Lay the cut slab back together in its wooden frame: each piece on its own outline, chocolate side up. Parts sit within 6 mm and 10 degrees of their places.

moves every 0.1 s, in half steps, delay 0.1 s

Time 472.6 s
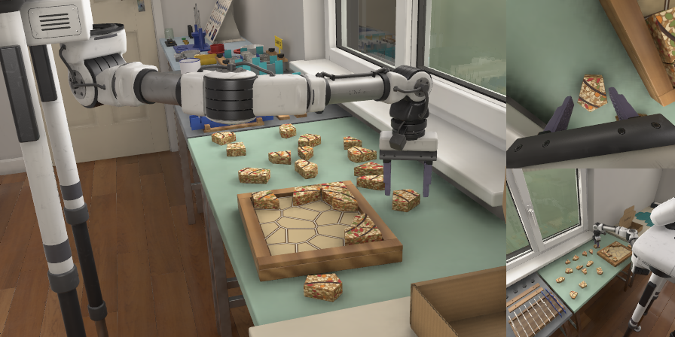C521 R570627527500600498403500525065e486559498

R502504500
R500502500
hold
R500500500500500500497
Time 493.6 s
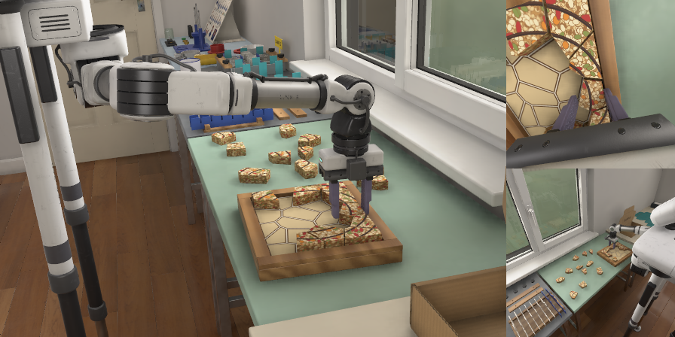C521 R537623502498600499599502514050e454548473

hold
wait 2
R500482500502498498500
R500464504502498496500
R496462524500490498500
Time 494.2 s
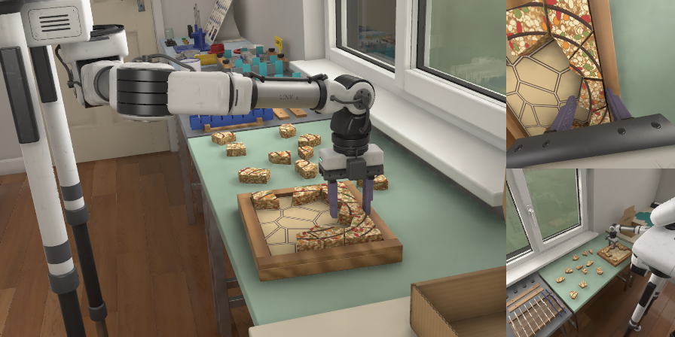C521 R537622502498600499599502514054e453548473

R493472548498480502513e512478510
R489484576498468504500e524482516
R486492600500458502500e530490517
R484498614500452500500e536496521
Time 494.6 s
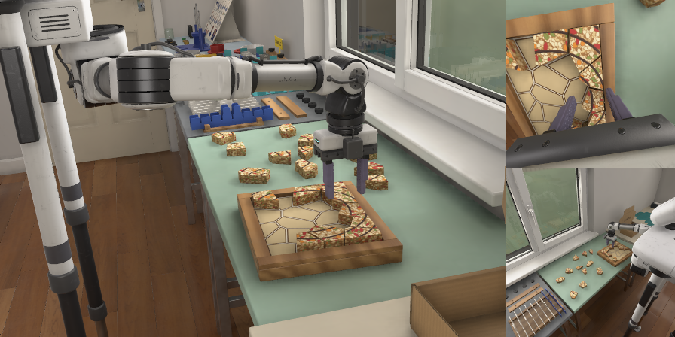C521 R535615515498600498594502533066e457544476

R484498620500448500500e542500525
R482500622500448500500e549502531
R482500622502448500500e553500537
R484500622502448500500e557500543
